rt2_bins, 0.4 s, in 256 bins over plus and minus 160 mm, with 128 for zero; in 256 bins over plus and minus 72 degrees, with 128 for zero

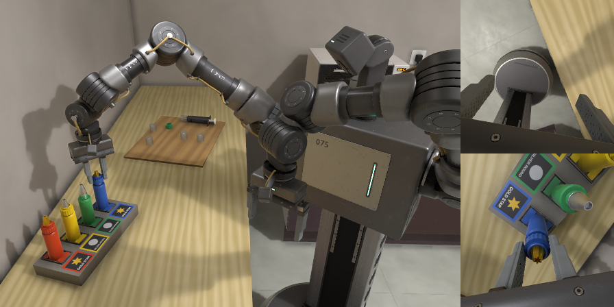R 470 -603 149, 0 0 -100, 96 -27 0, 32. L 384 -45 214, 0 0 -100, 0 -100 0, 110. Base. Camera 938 256 742, -69 -53 -49, -62 79 1

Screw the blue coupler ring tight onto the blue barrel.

0 128 128 128 128 128 80 255 128 128 128 128 128 128 0 128 128 128
